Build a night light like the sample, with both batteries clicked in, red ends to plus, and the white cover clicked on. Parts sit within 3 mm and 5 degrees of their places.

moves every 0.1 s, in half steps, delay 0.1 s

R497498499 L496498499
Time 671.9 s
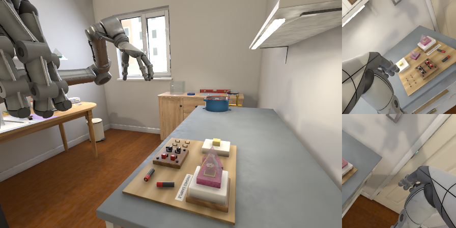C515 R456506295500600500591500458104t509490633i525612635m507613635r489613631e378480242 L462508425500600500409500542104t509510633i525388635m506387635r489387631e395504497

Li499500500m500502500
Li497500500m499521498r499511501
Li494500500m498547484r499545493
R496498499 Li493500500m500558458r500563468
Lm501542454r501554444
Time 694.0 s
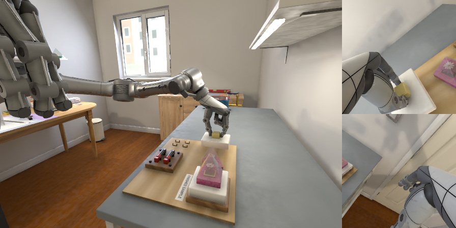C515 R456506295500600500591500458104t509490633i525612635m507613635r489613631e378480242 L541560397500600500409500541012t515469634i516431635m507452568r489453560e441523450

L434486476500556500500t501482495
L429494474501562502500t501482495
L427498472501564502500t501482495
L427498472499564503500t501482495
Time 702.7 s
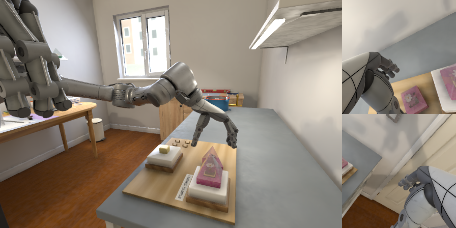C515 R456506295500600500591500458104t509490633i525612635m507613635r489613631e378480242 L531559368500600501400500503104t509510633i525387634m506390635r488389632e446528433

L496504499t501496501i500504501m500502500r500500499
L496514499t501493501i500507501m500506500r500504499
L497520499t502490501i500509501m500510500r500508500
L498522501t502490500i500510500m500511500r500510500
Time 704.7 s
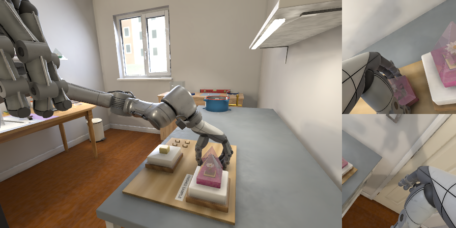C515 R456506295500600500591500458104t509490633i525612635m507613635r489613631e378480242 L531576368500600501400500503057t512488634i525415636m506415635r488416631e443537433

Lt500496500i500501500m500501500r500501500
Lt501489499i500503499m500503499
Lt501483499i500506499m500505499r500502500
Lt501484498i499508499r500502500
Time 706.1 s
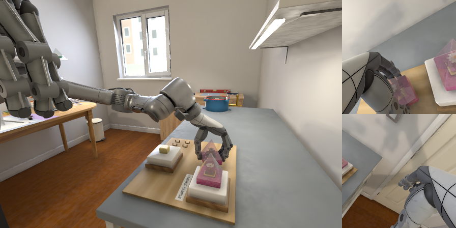C515 R456506295500600500591500458104t509490633i525612635m507613635r489613631e378480242 L529566369500600501400500504054t513486634i525416635m506416635r488416631e444531437

L420458519500520500500t500485498
L400478523501526502500t500485498
L391492525501528502500t500485498e464490580
L392498523499526503500t500485498m500505499
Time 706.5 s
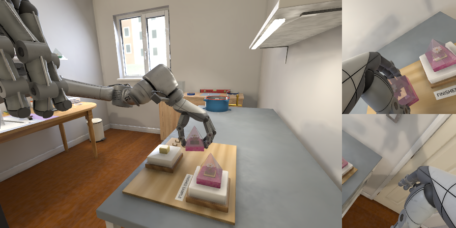C515 R456506295500600500591500458104t509490633i525612635m507613635r489613631e378480242 L514558372501600501402501517054t513486634i525416635m506416635r488416631e440530449

L405498519499524504500t500485498
L423498515501520504500t500485498
L451498511501512502500t500485498
L475500506501506502500t500485498
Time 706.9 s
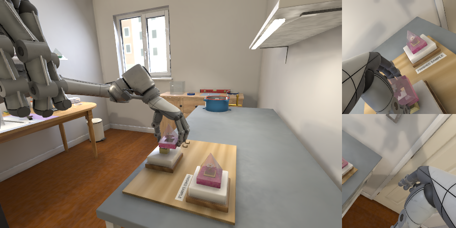C515 R456506295500600500591500458104t509490633i525612635m507613635r489613631e378480242 L493558377501600501406500535054t513486634i525416635m506416635r488416631e431527465

L487500500t500485498
Lt500485498
Lt500485498
Lt500485498
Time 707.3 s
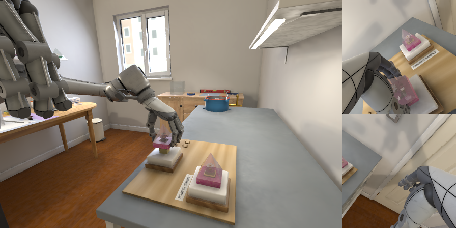C515 R456506295500600500591500458104t509490633i525612635m507613635r489613631e378480242 L492559378500600501407500537054t513486634i525416635m506416635r488416631e430527466

Lt500485498
L498500501500502500500t500485498
L500506500500504500500t500485498
L500510500t500485498
L497512499t500485498
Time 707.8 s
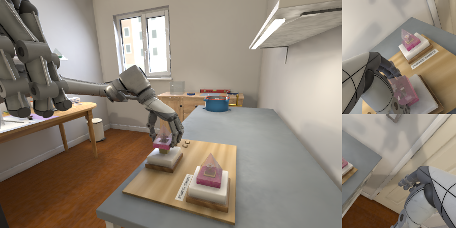C515 R456506295500600500591500458104t509490633i525612635m507613635r489613631e378480242 L492559378500600501408499538054t513486634i525416635m506416635r488416631e430527466

L496512499t500485498
L496514499t500485498
L497512499t500485498
L497510499t500485498
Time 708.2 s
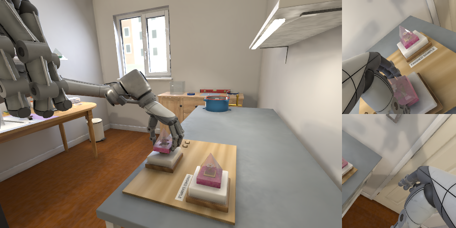C515 R456506295500600500591500458104t509490633i525612635m507613635r489613631e378480242 L492563378499600501408499538054t513486634i525416635m506416635r488416631e429529466

L497508499t500485498
L497508499t500485498
Lt500485498
Lt500485498
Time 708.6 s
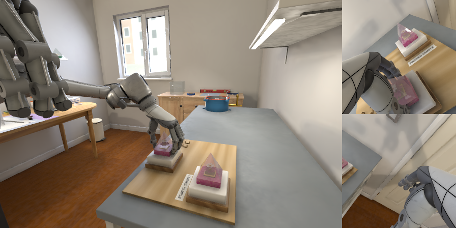C515 R456506295500600500591500458104t509490633i525612635m507613635r489613631e378480242 L492566378500600501408499538054t513486634i525416635m506416635r488416631e429531466

Lt500484498
Lt499484498
Lt500488499i500506499m500504499
Lt500496500i500502500m500501500r500501500
L496494499t500501500i500499500m500499500r500499500
hold
L497496499
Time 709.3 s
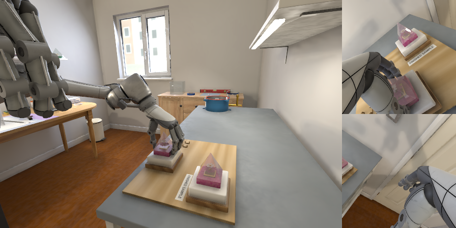C515 R456506295500600500591500458104t509490633i525612635m507613635r489613631e378480242 L492565378500600501408499538055t512487634i525416636m506416635r488416631e429531466

L497490499r500499500
L497478499t500502500i500498500m500498500r500497500
L497454499t499506500i500492500m500493500r500492500
L496432501t499509500i500489500m500490500r500489500
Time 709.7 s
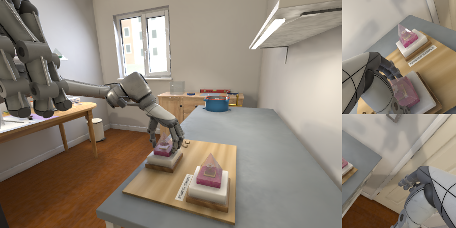C515 R456506295500600500591500458104t509490633i525612635m507613635r489613631e378480242 L492564378500600501408499538057t512488634i525415636m507415635r488414631e429530466

L485418507t499509500i500489500m500489500r500489500
L472416517t499504500
L448426535
L428444552
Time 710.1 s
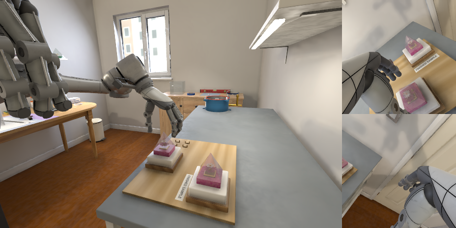C515 R456506295500600500591500458104t509490633i525612635m507613635r489613631e378480242 L488546380500600500408500538079t511497634i525402636m507402635r488401631e428518471

L413468563
L407488566498500501500e415428583
L414498560
L427500548
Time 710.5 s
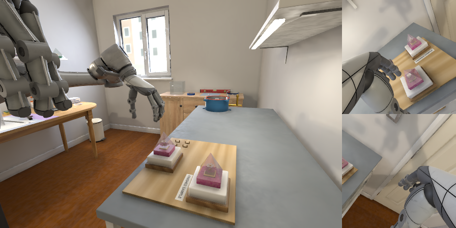C515 R456506295500600500591500458104t509490633i525612635m507613635r489613631e378479242 L470540394501600500408501538079t511497634i525402636m507402635r488401631e410502488

L453500529
L475500514
R499500498 L490500507
hold
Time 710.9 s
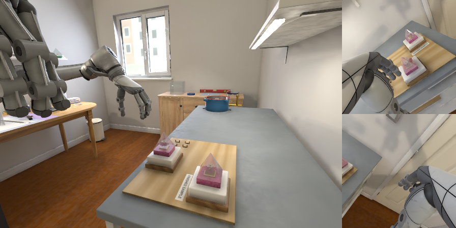C515 R456506295500600500591500458104t509490633i525612635m507613635r489613631e378480242 L462540399500600500408501538079t511497634i525402636m507402635r488401631e403494492

hold
hold
L496496499
hold
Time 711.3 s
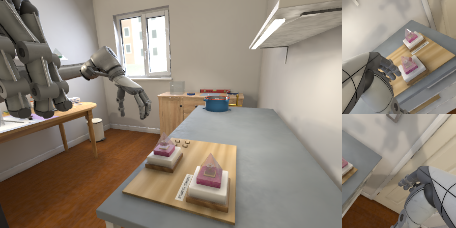C515 R456506295500600500591500458104t509490633i525612635m507613635r489613631e378480242 L461541400500600500408500538079t511497634i525402636m507402635r488401631e402493492

hold
hold
hold
hold
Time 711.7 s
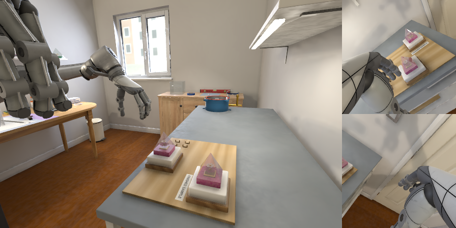C515 R456506295500600500591500458104t509490633i525612635m507613635r489613631e378480242 L461540400500600500408500538079t511497634i525402636m507402635r488401631e402493492

hold
hold
hold
hold
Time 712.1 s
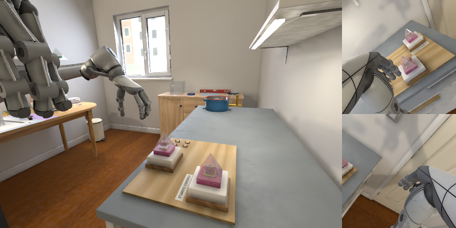C515 R456506295500600500591500458104t509490633i525612635m507613635r489613631e378480242 L461540400500600500408500538079t511497634i525402636m507402635r488401631e402493492

done
